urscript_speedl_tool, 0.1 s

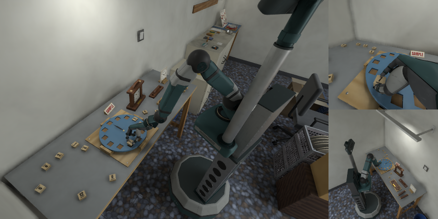R -129 779 547, -29 81 -51, -87 0 49, 14, tips 15 26 124, 15 66 126, 6 45 63. Base. Camera 847, 6 68 73, 100 -9 0

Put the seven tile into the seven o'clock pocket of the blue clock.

speedl(in_tool([0.003, -0.003, 0.003, -0.04, 0.04, 0.02]), a=5)
rq_move(254)
set_thumb([0.000, 0.000, 0.000])
set_index([0.000, 0.000, 0.000])
set_middle([0.000, 0.000, 0.000])
set_base([0.000, 0.000, 0.00])
